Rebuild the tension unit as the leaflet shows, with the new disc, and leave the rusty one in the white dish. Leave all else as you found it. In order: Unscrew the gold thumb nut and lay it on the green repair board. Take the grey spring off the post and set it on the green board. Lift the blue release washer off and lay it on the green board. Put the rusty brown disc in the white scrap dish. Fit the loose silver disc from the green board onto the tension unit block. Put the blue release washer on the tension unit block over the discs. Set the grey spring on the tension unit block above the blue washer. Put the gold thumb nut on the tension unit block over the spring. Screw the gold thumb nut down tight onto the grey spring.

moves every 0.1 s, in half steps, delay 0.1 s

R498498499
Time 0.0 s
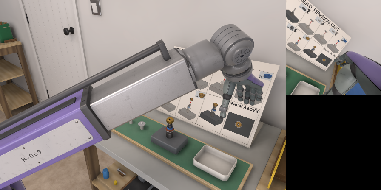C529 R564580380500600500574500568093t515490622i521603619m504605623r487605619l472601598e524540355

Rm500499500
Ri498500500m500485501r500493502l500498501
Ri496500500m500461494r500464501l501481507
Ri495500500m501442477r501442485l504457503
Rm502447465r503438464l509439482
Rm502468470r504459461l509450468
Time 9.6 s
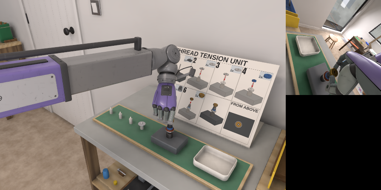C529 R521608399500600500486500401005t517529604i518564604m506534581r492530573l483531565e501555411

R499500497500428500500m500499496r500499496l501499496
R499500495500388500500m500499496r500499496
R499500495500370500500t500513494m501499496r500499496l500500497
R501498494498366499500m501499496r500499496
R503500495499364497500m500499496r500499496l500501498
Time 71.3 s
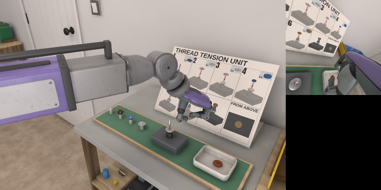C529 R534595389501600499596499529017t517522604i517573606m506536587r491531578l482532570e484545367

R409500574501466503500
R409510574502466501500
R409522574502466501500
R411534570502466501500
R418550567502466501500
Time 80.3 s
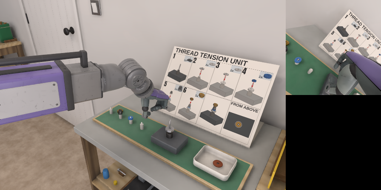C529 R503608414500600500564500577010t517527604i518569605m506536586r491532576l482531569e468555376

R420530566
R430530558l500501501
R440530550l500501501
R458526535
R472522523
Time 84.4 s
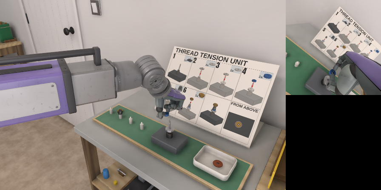C529 R521602399500600500563500577000t518533604i518561605m507532570r492529565l483531557e484550364

R512506488
hold
hold
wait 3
R497500501
R496504502
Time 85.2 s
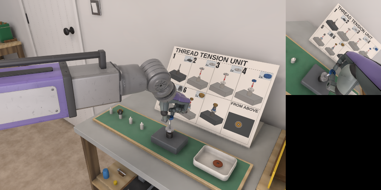C529 R522603398500600500564500577000t518533604i518561605m507532570r492529565l483531557e485551363

R497508501
R498510499
R499510497
R500510500
R500512500
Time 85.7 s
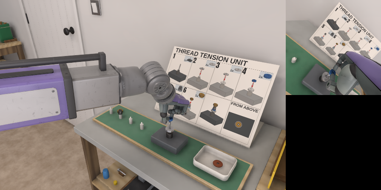C529 R522605398500600500564500577000t518533604i518561605m507532570r492529565l483531557e485553364

R500512500
R498512499
R498510499
R498510499
R500512500
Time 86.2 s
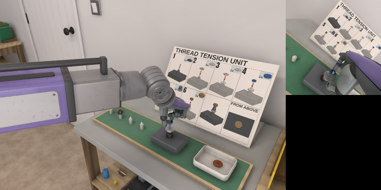C529 R522608398500600500564500577000t518533604i518561605m507532570r492529565l483531557e485556364

R500512500
R498512499
R498510499
R498512499
R500512500
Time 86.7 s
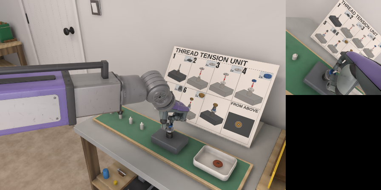C529 R522611398500600500564500577000t518533604i518561605m507532570r492529565l483531557e485558364

R500510500
R500506500
R498502499
hold
hold
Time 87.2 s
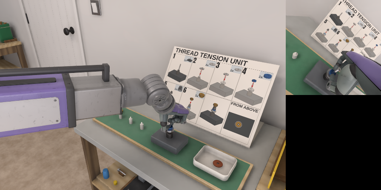C529 R522613398500600500564500577000t518533604i518561605m507532570r492529565l483531557e485560364

R498500499500502500500t500504498i501496498r500500499l501500500
Rt500499500i500499500r500500499l500500499
R500498500i500501500r499500500l500500501
Rr499500500l500500501
R501494498t500499500i500502500r500500501l500500501
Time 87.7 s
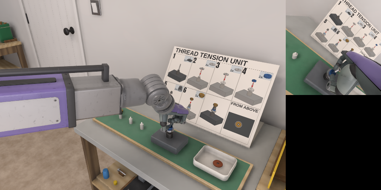C529 R522613398500600500564500577000t518532604i518561605m507532570r492529565l482531557e485560364

R499492497t500497500i499503501m500500503r500500502l500500502
R499486497t500494500i499506500m500502508r500500503l500500506
R498478499t500495500m500502509r500502509l500501509
R498470499m499502509l500500505
R496464502i500501500m500501503r500501506l501500505
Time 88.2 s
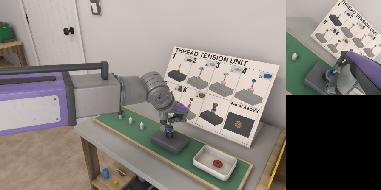C529 R522610398500600500564500577009t518527604i518568605m507534578r492530571l482531564e484557364

R478468517m500501503r499501505l500501506
R455476536m500501503
R431490556l500501502
R418502570m500501503l500501502
R413510574m500501503
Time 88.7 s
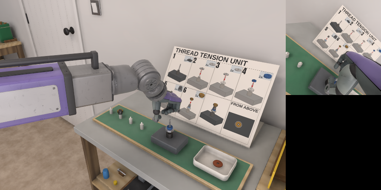C529 R513605406500600500564500577010t518527604i518568605m507535583r491531578l482532569e474553371

R413514574m500501503
R412518573
R412520573
R412522573
R415524570
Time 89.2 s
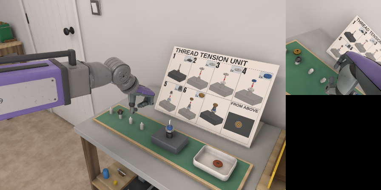C529 R491609424500600500564500577011t518527604i518568605m507536586r491531578l482532570e456557385

R425526562
R436526552
R454524538
R471520525
R487512511
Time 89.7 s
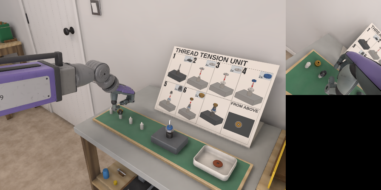C529 R475616437500600500564500577011t518527604i518568605m507536586r491531578l482532570e444562395

hold
hold
hold
R499514497
R499528497
R499534497
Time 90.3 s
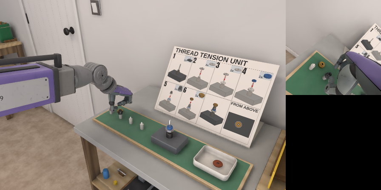C529 R474619438500600500564500577011t518527604i518568605m507536586r491531578l482532570e444565395

R501530498t500502500i500499500
R501520498t500505500i501495500
R501512498
Rt500504500i501495500
Ri500495499
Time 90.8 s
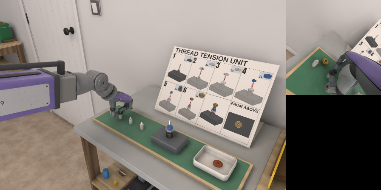C529 R474624438500600500564500577004t518531604i518564605m507536586r491531578l482532570e444569395

Rt500502500i500495499
Ri500497499
Rt500500499r500500498l501500500
Rt500502497i500497498m500498496r500499496l501499497
Rl502499496
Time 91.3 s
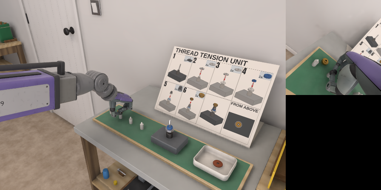C529 R474624438500600500564500577002t518531604i518561605m507536586r491531578l482532570e444569395

Rt500505498i501495498m500498496r500499496
Rt500504499m500498496r500499496l502499496
R499494497m500498496r500499496l501499496
R499490497m500499496r500499496
R501478498m500499496r500499496l501500497
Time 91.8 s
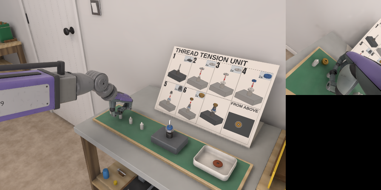C529 R474624438500600500564500577000t518533605i519560605m507533580r491530573l483530563e444568395

R501466498m500499496r500499496
R503456495
R508452491m500500497r500500496l500501499
R522450478
R543448463
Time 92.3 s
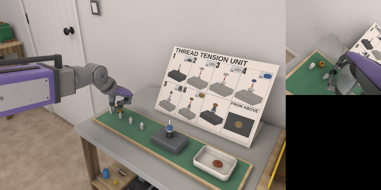C529 R475615437500600500564500577000t518533605i519560605m507532575r492529569l483531560e445560394

R561452446m500501498r500500497
R573458437
R579466431
R582472430
R583476429
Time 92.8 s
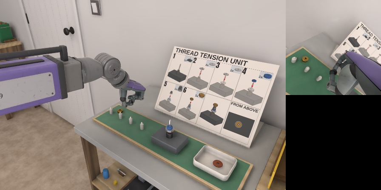C529 R491605424500600500564500577000t518533605i519560605m507533572r492529567l483531559e459553382

R583480429
R584486427
R584490427
R578494433
R569498439
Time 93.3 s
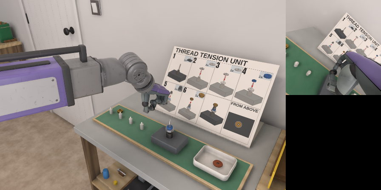C529 R512602407500600501564500577000t518533605i519560605m507533572r492529567l483531559e477550369

R555504451
R540508465
R521508480
R508506491
R502502497
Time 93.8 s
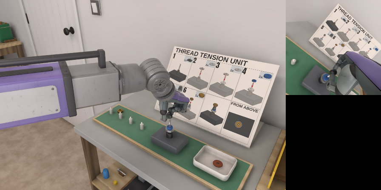C529 R522603398500600500564500577000t518533605i519560605m507533572r492529567l483531559e485551364

hold
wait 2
R498500499
R498502499
R498506499500498500500
R498510499
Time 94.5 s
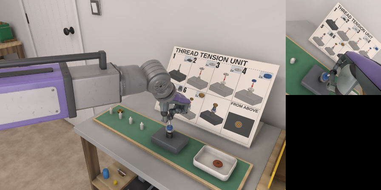C529 R522604398500600500564500577000t518533605i519560605m507533572r492529567l483531559e485552364

R499512497
R499512497
R499510497
R500510500
R500510500
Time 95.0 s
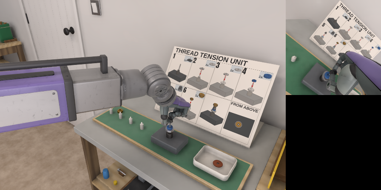C529 R522607398500600500564500577000t518533605i519560605m507533572r492529567l483531559e485555363

R500512500
R498512499
R498512499
R498510499
R499510497
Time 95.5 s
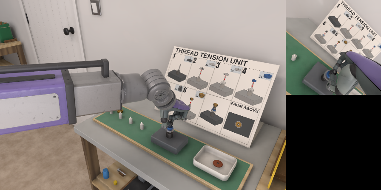C529 R522610398500600500564500577000t518533605i519560605m507533572r492529567l483531559e485557364

R499510497
R499508497
hold
hold
hold
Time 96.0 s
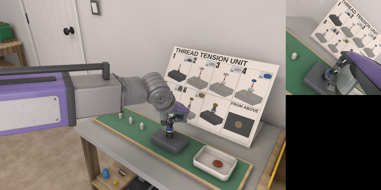C529 R522612398500600500564500577000t518533604i519561605m507533572r492529567l483531559e485559364

hold
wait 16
R500498500500502500500i501496498
Rt500501499i500498499r500500499l501500500
Rt500499500i500501500r500501500l501500500
Rr500500501l499500500
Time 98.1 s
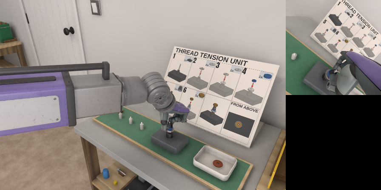C529 R522612398500600500564500577000t518533605i518562605m507533572r492529567l483531559e485559364

R498494499t500499500i500501500r499500500l500500501
R498490499t500499500r500500499
R499482497t500497500i499502500r500500499l501500500
R501474498t499493501i499507501m500500503r500500502l500500502
R501464498t500491501i499509500m500502508r500500505
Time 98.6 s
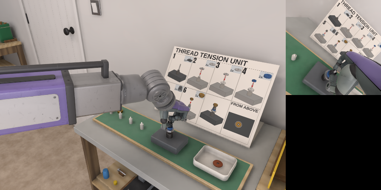C529 R522609398500600500564500577004t518529605i518565606m507533573r492529568l483531559e485556364

R496460502498500499500t499493500i499508500m500502507r500501507l500499506
R479464520490512497500m499503509r500502506l500501508
R456472541481524496500m499502507r500502505l500501508
R435486566474538493500t500500499m500501503l500501503
R422498579467546492500m500501502r500500502l500501502
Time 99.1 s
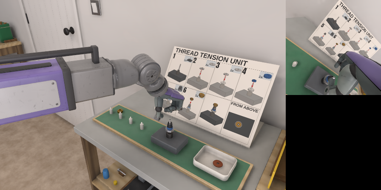C529 R516602405501599489574506567017t517522605i517573606m506536584r492531577l483531568e475549375

R417508588464550490500m500501502l500501502
R417514588462550489500
R417518588463550487500m500500502l500501502
R418522586462550489500
R419528584464550490500m500500501l500500501
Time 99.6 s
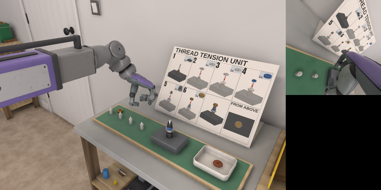C529 R495605424500592460595512528017t517523604i517573606m506536586r492531578l482532570e455553413

R421534585463550492500
R422538584463552492500
R426544579463550492500
R435548568466546494500
R448550555471540494500
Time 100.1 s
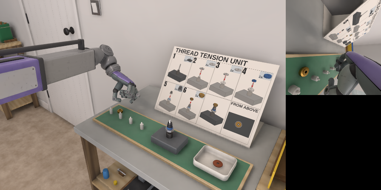C529 R476615443487577437599505484017t517523604i517573606m506536587r492531578l482532570e445568453

R468546534479530497500
R482540517485522498500
R495524504
hold
hold
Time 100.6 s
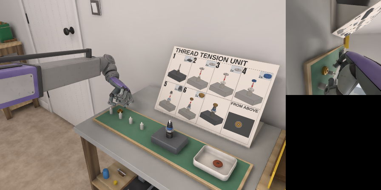C529 R471622448478570432595499469017t517523604i517573606m506536587r492531578l482532570e445579466

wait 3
R499502497
R500506496
R500510496
R500510496
R499512497
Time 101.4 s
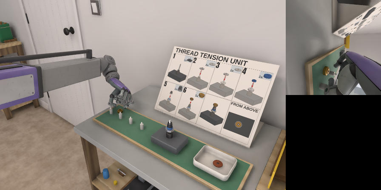C529 R471624448478570432595500469017t517523604i517573606m506536587r492531578l482532570e445581465

R499512497
R499512497
R499510497
R501510498
R501510498
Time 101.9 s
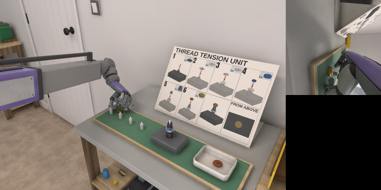C529 R471627448478570432595500469017t517523604i517573606m506536587r492531578l482532570e445584465

R501510498
R499506497
hold
hold
hold
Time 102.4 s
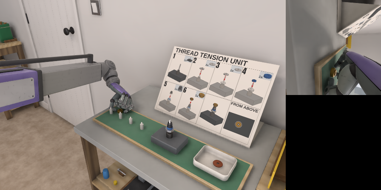C529 R471629448478570432595500469017t517523604i517573606m506536587r492531578l482532570e445585465

Rt500503500i500497500
Rt501505500i501495500
Ri501495500
Rt500503500i501494499
Rt500502500i501494499
Rt500502500
Rt500502500i501495499
